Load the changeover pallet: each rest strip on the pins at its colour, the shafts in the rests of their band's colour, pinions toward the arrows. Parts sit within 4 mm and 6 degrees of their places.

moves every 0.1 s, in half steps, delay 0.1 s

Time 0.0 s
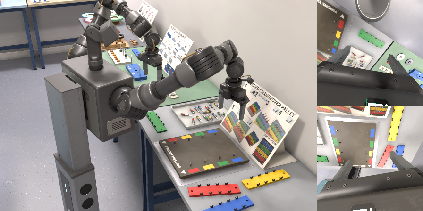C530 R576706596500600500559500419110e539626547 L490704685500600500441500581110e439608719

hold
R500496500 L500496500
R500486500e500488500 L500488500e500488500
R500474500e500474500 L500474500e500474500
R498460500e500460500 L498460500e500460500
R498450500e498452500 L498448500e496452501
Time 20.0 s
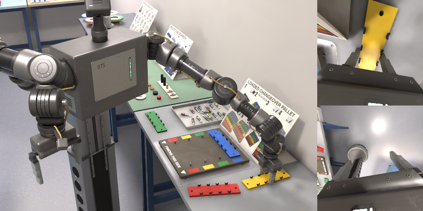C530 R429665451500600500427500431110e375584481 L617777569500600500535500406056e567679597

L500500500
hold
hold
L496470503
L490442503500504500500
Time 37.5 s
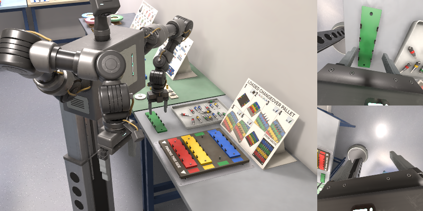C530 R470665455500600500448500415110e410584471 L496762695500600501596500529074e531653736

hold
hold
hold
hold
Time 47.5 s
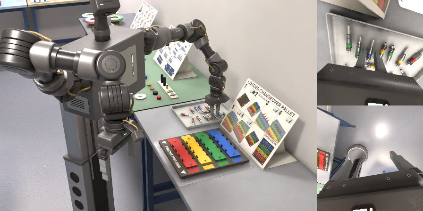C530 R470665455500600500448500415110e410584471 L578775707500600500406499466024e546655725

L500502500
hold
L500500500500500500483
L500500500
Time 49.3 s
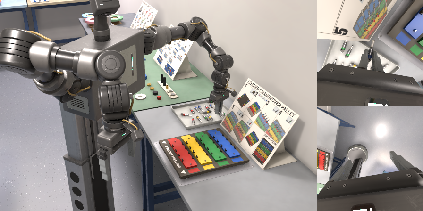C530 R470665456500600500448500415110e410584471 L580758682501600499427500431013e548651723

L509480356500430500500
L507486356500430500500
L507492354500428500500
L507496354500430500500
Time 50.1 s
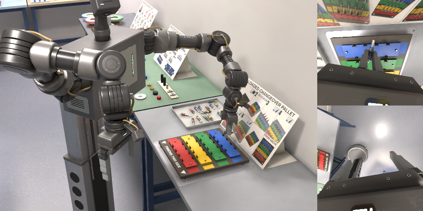C530 R470665455500600500448500415110e410584471 L584755627500600500511500401013e572657682

L502542425500462498500
L502542467500482498500
L501530494
L500516502
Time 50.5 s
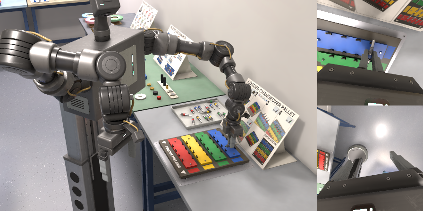C530 R470665455500600500448500415110e410584471 L584763614500600501532501405013e574664666

L500504502498500500500
hold
hold
hold
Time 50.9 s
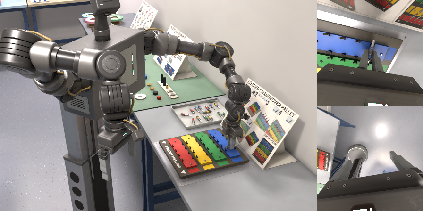C530 R470665456500600500448500415110e410584471 L584764614500600500532500405013e573665666

hold
L498508500
L498516498
L498514498
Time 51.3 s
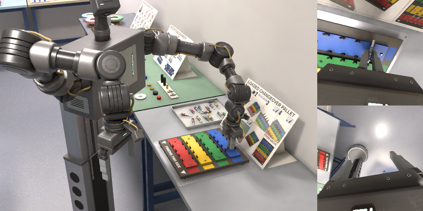C530 R470665456500600500448500415110e410584471 L584765614500600500532500405013e573666666

L500506498500500500511
L500502500
hold
hold
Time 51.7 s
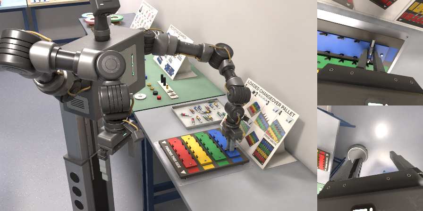C530 R470665455500600500448500415110e410584471 L584767614500600500532500405024e573667665

L500496500
L500472502
L499446510500504500500
L499440553500518500500
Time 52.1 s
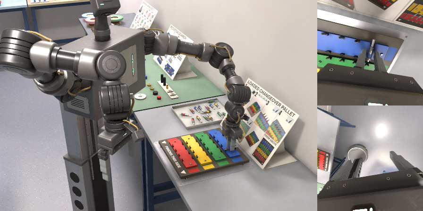C530 R470665455500600500448500415110e410584471 L584764614500600500532500405024e573666666

L495454600500536500500
L494474636500548500500e478460624
L493488644500554500500
L493500644500554502500
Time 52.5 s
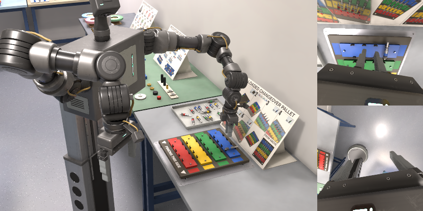C530 R470665455500600500448500415110e410584471 L583756633501600500509500400024e572658682

L493504644500554502500
L492506642500552500500
L493506644500554500500
L493508644500554500500
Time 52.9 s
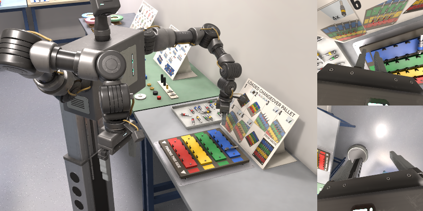C530 R470665455500600500448500415110e410584471 L582756660500600500474500404024e562654705

L493510644500554500500
L493512644500554500500
L494514642500554500500
L494514640500554500500
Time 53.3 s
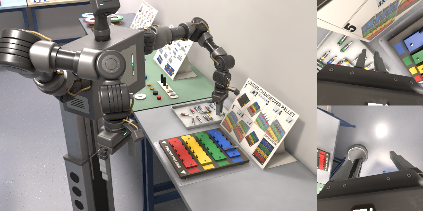C530 R470665456500600500448500415110e410584471 L580758688500600500441500419024e549651722

L494514640500552500500
L492516642500554500500
L492520642500554498500
L494524636500550498500
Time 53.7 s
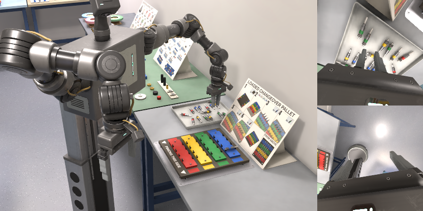C530 R470665455500600500448500415110e410584471 L579762715499600500417499444024e539649731

L495526620500544498500
L496532579502530500500
L499534538502516500500
L499526510
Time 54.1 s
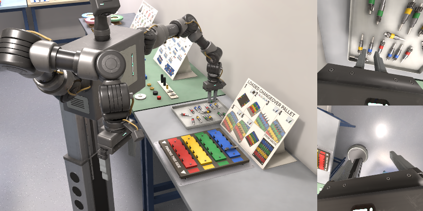C530 R470665456500600500448500415110e410584471 L578767735500600500406500467024e536650733

L500514500
hold
hold
hold
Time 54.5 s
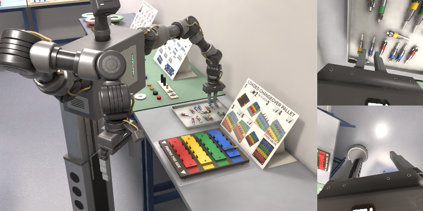C530 R470665455500600500448500415110e410584471 L578770736500600500405500468024e538651732

hold
hold
L500500500500500500497
L500500500
L500502498
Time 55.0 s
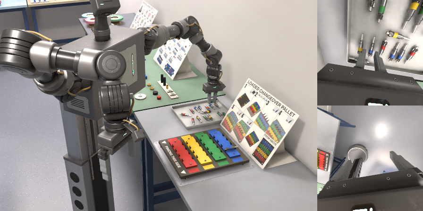C530 R470665456500600500448500415110e410584471 L578770736500600500405500468021e538651732

L499504492500498500500
L497512490500496500500
L499524492
L499530496
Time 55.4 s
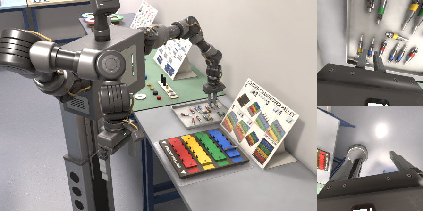C530 R470665456500600500448500415110e410584471 L578771735500600500406500467021e539652731

L500524498
hold
hold
L498500500
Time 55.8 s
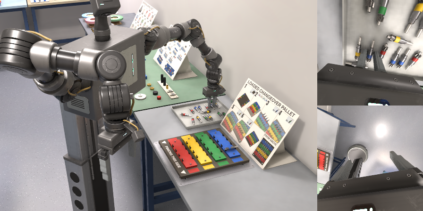C530 R470665456500600500448500415110e410584471 L578776734500600500406500466021e541655729

L500500500500500500486
L500500500
hold
hold
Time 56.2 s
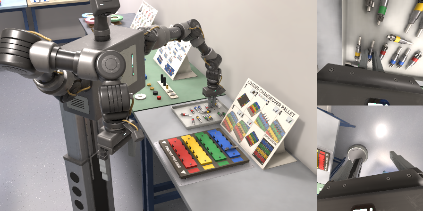C530 R470665456500600500448500415110e410584471 L578776734500600500406500466013e541655729

hold
hold
L499472496
L500446486500494500500
L503434443500476500500
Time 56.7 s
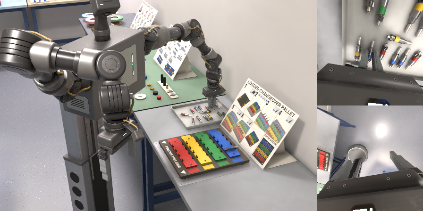C530 R470665456500600500448500415110e410584471 L578774734500600500406500467013e540654730

L501442397500458500500
L502454363500446500500
L503464354500442500500
L505472354500442500500
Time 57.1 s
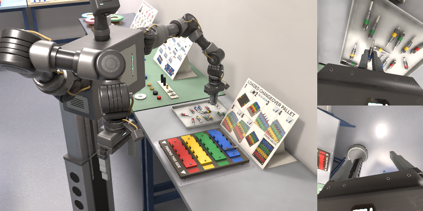C530 R470665456500600500448500415110e410584471 L578763718501600500416501446013e537649733

L505476354500442500500
L505478354498440500500e561510446
L503480354498440500500e568512433
L505482354500440500500
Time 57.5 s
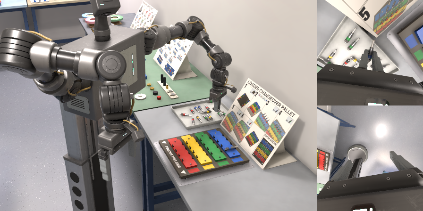C530 R470665456500600500448500415110e410584471 L579758690501600500443500418013e546651726

L503488352500440502500
L505492350500440500500
L503496352500440500500
L503502354500440500500
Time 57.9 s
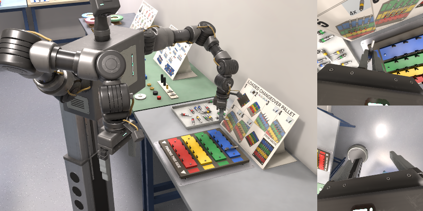C530 R470665455500600500448500415110e410584471 L580755661500600500479500402013e559654709

L503506356500442500500
L502518363500444500500
L500528379500450500500
L502538419498466500500
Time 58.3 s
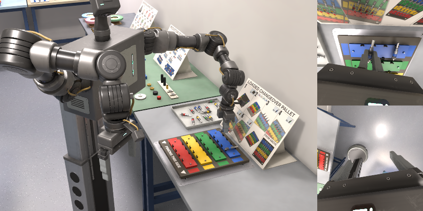C530 R470665456500600500448500415110e410584471 L581757634500600501517501402013e570660687

L501540462e505522459
L501530492500496498500
L500514502
hold
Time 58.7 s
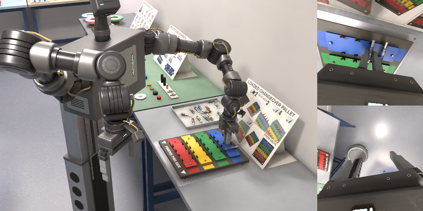C530 R470665455500600500448500415110e410584471 L581764623500600500532500405013e572665675

hold
hold
L500508500
L498516500
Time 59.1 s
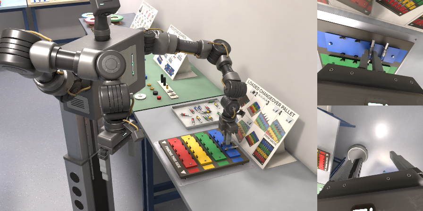C530 R470665455500600500448500415110e410584471 L581764623501600500532500405013e572665675

L498516502498500502500
L500508502498498502510
L502502500500498500506
hold
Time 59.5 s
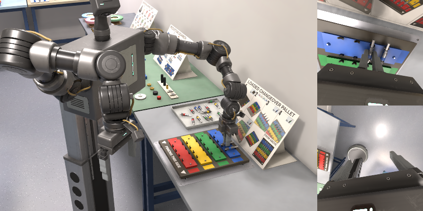C530 R470665456500600500448500415110e410584471 L581766623500600500533500405013e571667675

L500502500
hold
hold
hold
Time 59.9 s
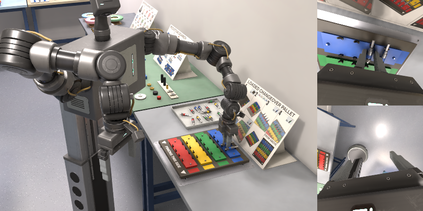C530 R470665455500600500448500415110e410584471 L581767623500600500533500406022e571667675

hold
L500496500
L496472503
L489444511500496500500
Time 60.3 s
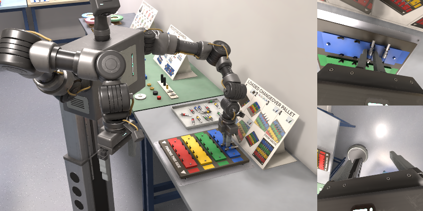C530 R470665456500600500448500415110e410584471 L581767623500600500533500406019e571667675

L461428541500480500500
L431428576500464500500
L417434606500452500500
L423440619500444500500
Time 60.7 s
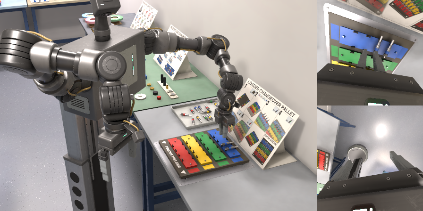C530 R471665455500600500448500415110e410584471 L574755630500600500544500410019e570661685

L434450630500436502500
L451458635500430502500
L474468643500424502500
L497480648500418502500
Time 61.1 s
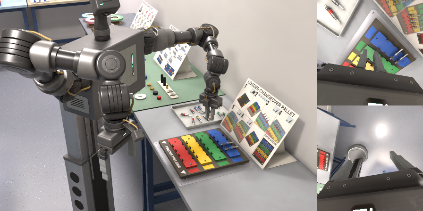C530 R470665456500600500448500415110e410584471 L562745654501600500575499434019e559654710

L525496644500418502500
L550512637500420500500
L575528623500424500500
L591542609500430500500
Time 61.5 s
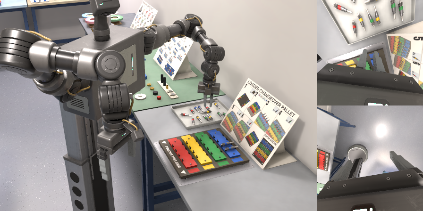C530 R470665456500600500448500415110e410584471 L565743681500600500598500482019e541648730

L603556593500440500500
L607568579502448500500
L599582560502458500500e556536448
L582590542502468498500e561544440
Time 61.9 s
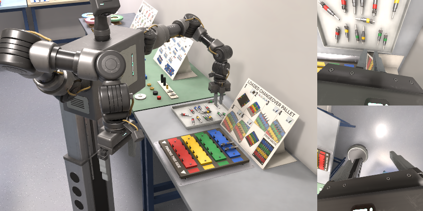C530 R470665456500600500448500415110e410584471 L583753700499600500597501524019e542649729

L553578523502482498500
L523560507
L506536499
L499518496500500498500
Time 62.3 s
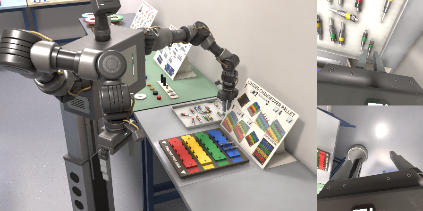C530 R471665456500600500448500415110e410584471 L595768707499600500592501539019e551657720

L498506498
hold
hold
hold
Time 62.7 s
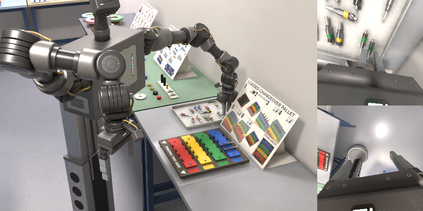C530 R470665456500600500448500415110e410584471 L595770706500600500592500539019e551658719

L500516498
L499532496
L499532496
L500520498
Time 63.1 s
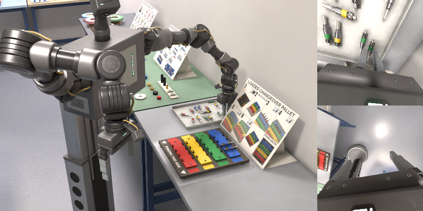C530 R470665456500600500448500415110e410584471 L595773706500600500592500539019e552660718

hold
hold
hold
L500500500500500500488
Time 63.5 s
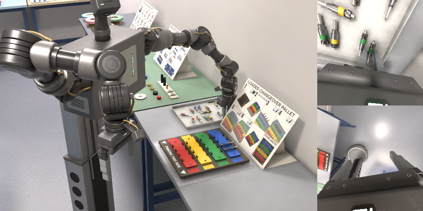C530 R470665456500600500448500415110e410584471 L595776706500600500592500539019e552661716

hold
hold
hold
hold
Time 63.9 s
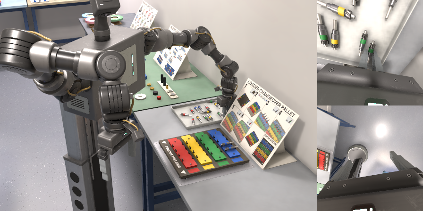C530 R470665455500600500448500415110e410584471 L595776706500600500592500539013e553662716

hold
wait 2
L498468500500502500500
L490438497500508500500
L454416490500530500500
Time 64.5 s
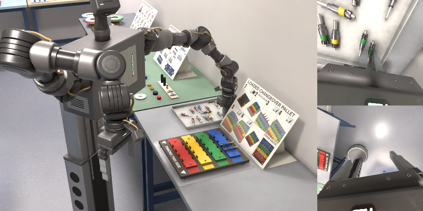C530 R470665456500600500448500415110e410584471 L595774706500600500592500539013e552661717

L410418477500560500500
L380430465500586500500
L371446456500604502500
L378462449498612502500
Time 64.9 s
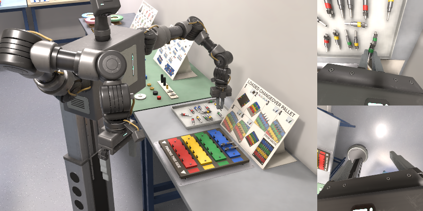C530 R470665456500600500448500415110e410584471 L581759702501600500600499506013e542650729

L388472444498616502500
L401480438498616502500
L411484435500614502500
L420486432500614502500
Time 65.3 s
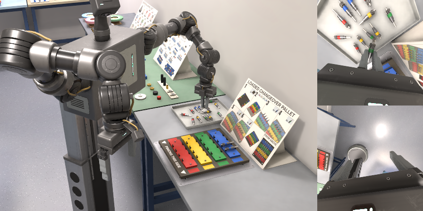C530 R470665456500600500448500415110e410584471 L559753692500600500577500437013e535647734

L430488430500614500500
L442492429500614500500
L452494426500616502500e556528452
L464496422500616502500e568528437
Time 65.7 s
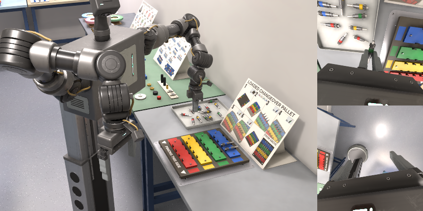C530 R470665456500600500448500415110e410584471 L546751678501600500512500401013e540650731

L475498421500614502500
L483500417500614500500
L491502414500614500500
L502504411500614500500
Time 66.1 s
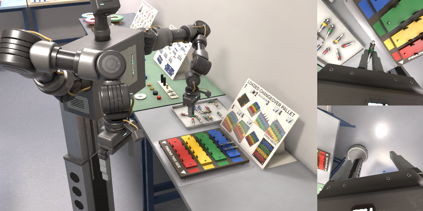C530 R470665456500600500448500415110e410584471 L540750663500600500439500421013e553656717

L510506408500612502500e565518393
L522508406498612502500e556504390
L532508405498614500500e549498395
L546512401500616500500
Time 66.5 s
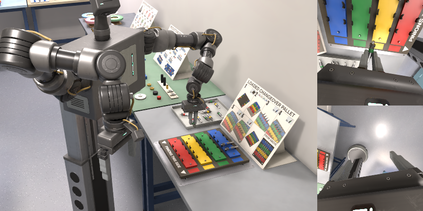C530 R470665456500600500448500415110e410584471 L542751646500600500401500484013e565660697

L555512396500616500500
L567518394500614500500
L577522393498612500500
L586528398498604500500e515500411
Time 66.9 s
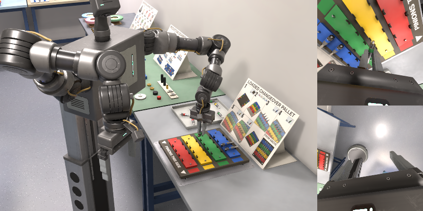C530 R470665455500600500448500415110e410584471 L552754627500600501418499557013e572661678

L583532408498588500500
L561538440498558498500
L531540472498530498500
L509530495
